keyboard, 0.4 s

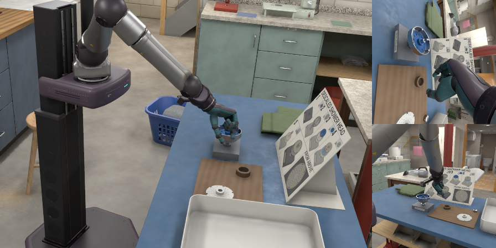R 198 734 1414, 33 87 -36, 74 -1 67, 24, tips 15 20 124, 15 73 125, 6 43 74, -10 40 66, -21 39 60. Base. Camera 1701, 3 44 90, 100 -7 0

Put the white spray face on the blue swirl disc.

> a14 f23 s98 e6
